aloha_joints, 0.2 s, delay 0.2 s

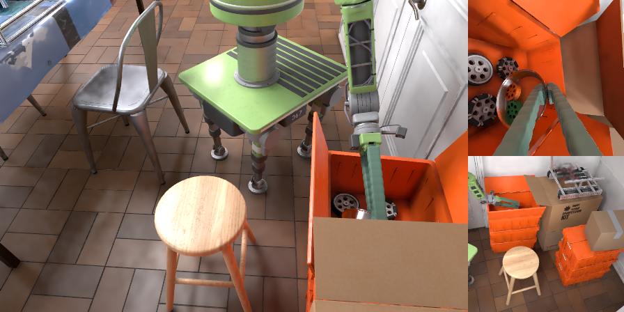R joints -82 108 51 43 -45 78, 331 765 585, 58 66 -48, 36 32 88, 4. Torso joints 63. Camera 876 911 1318, -41 -55 -72, -77 64 -5
[-1.432, 1.885, 0.889, 0.746, -0.784, 1.353, 0.03, 0.063]

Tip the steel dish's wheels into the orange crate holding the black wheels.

[-1.448, 1.970, 0.838, 0.655, -0.914, 1.295, 0.00, 0.063]
